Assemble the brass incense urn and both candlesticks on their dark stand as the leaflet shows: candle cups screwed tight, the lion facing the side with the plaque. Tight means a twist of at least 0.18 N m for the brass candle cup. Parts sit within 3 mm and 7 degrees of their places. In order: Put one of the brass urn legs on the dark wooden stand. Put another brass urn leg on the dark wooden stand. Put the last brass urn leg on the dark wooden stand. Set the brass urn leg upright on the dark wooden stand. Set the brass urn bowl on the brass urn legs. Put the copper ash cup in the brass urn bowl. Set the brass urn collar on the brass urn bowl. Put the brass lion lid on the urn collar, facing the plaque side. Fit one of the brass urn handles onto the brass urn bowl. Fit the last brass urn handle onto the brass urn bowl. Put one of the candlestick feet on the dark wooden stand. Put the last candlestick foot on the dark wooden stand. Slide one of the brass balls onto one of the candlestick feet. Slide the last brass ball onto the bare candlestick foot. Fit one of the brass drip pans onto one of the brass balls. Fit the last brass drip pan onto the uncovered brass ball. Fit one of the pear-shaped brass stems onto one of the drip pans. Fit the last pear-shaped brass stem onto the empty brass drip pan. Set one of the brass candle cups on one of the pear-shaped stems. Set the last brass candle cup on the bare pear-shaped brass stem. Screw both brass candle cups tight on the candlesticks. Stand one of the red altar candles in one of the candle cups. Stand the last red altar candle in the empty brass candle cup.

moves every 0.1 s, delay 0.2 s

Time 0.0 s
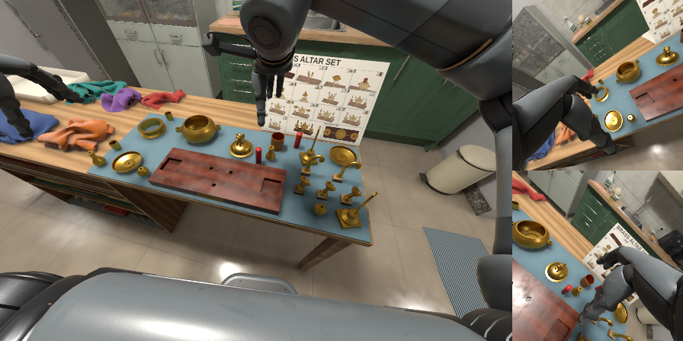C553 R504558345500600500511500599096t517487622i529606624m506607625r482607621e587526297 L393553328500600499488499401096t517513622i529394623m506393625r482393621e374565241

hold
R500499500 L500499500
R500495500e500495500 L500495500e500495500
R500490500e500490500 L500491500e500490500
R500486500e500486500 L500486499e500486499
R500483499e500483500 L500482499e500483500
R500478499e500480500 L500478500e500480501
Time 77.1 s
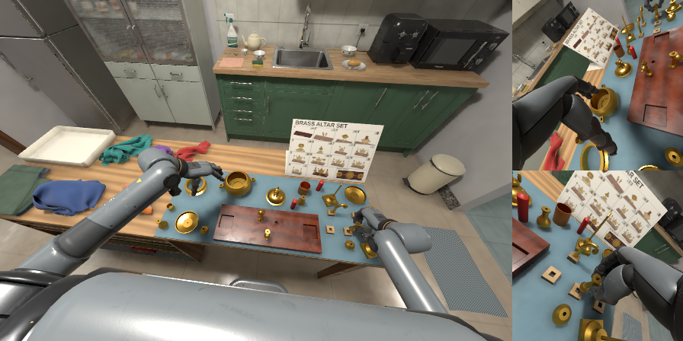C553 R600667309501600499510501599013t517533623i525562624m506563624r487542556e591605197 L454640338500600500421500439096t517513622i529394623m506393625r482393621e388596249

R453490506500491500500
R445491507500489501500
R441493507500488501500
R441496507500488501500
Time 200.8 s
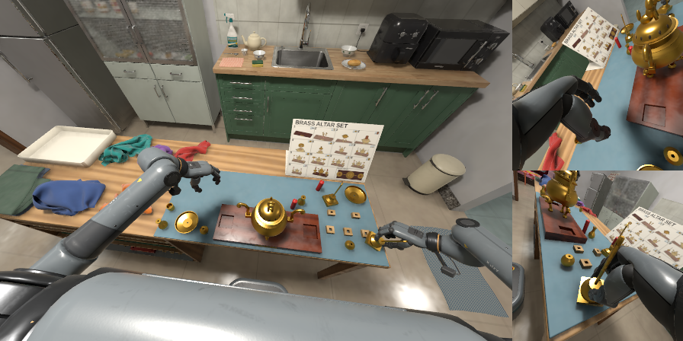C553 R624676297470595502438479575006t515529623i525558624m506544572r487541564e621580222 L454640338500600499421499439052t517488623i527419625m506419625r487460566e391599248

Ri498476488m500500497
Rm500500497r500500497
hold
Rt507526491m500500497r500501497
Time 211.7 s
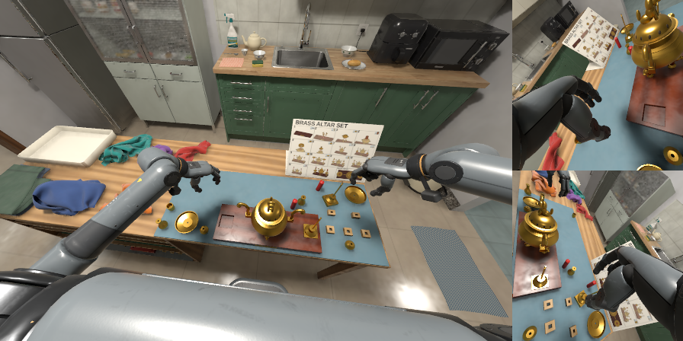C553 R585612322500600500437500577028t517515623i526576625m506544575r487540566e623522228 L454640338500600499421499439052t517488623i527419625m506419625r487460566e391599248

hold
hold
B500500507
B500500519
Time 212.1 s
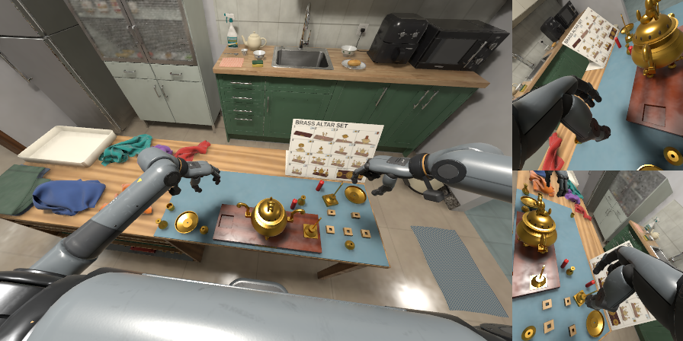C553 R586612322500600500437500578028t517515623i526576625m506544575r487540566e623522228 L454640338500600499421499439052t517488623i527419625m506419625r487460566e391599248

R499500501 L499500500 B500500535
B500500547
B500500558
R498499501 L498500500 B500500565
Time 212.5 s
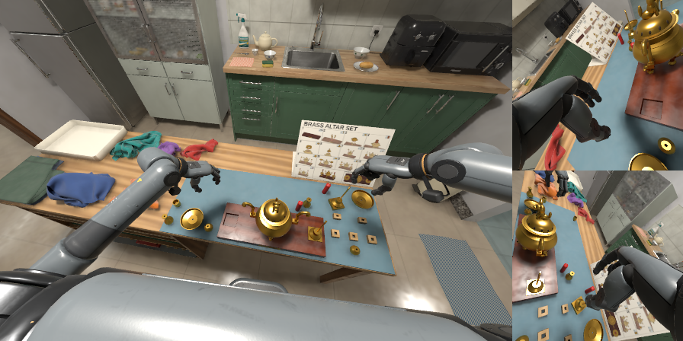C553 R585613322500600500437500578028t517515623i526576625m506544575r487540566e623523226 L454640338499600499421499439052t517488623i527419625m506419625r487460566e391599250

B500500571
B500500574
L500500499 B500500575
B500500573
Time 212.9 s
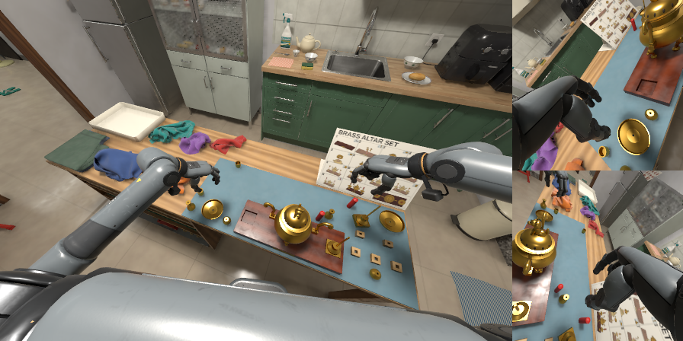C553 R585612322500600500437500578028t517515623i526576625m506544575r487540566e623523228 L454640338500600499421499439052t517488623i527419625m506419625r487460566e391599248

B500500569
B500500561
B500500552
R501500499 L501499500 B500500540
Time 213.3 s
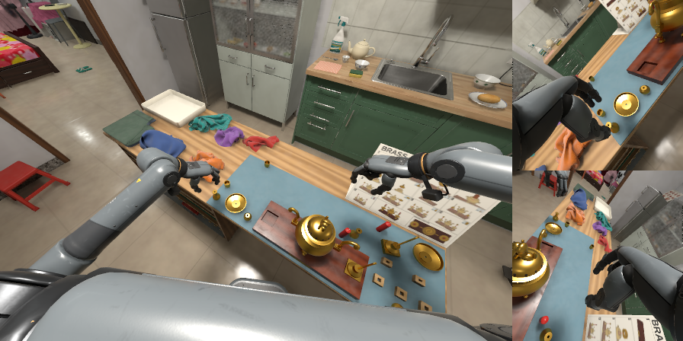C553 R585612322500600500437500578028t517515623i526576625m506544575r487540566e623523226 L454640337500600499421499439052t517488623i527419625m506419625r487460566e391599250

B500500527
R501500499 L502500500 B500500513
R502500499 L502500500
hold
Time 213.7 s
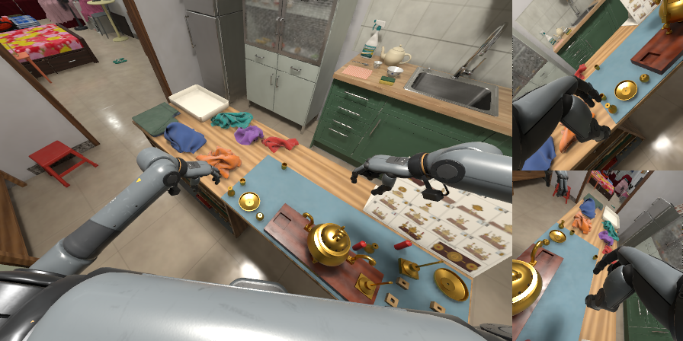C553 R585612322500600500437500578028t517515623i526576625m506544575r487540566e623523228 L454640338500600499421499439052t517488623i527419625m506419625r487460566e391599248

hold
hold
hold
R501500500
